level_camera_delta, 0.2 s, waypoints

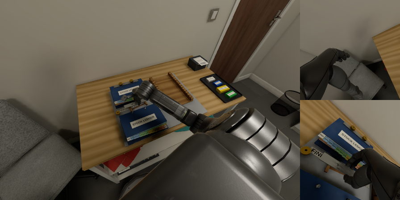R -75 593 479, 0 100 1, -41 -1 91, 19, tips 15 30 124, 24 63 125, 6 63 125, -9 40 59, -21 39 53. L -464 221 235, 0 100 0, 62 0 -79, 96, tips 15 12 123, 21 -106 124, 4 -106 125, -13 -107 122, -28 -104 102. Base. Head -38 50. Camera 662, 0 77 64, 100 0 0

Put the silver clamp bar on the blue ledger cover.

R503468479499500500485t502521493i498490497m499490496r500501499l500500499 L500500500 B500500500
